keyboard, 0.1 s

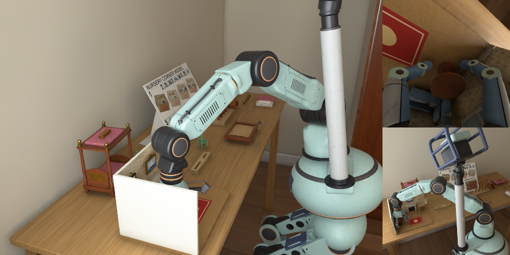R -60 636 771, -1 100 -6, -37 -6 -93, 63, tips 0 -40 146, 34 20 147, -35 20 147. Base. Camera 666, -1 40 92, 100 2 0

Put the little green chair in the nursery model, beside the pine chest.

> r6
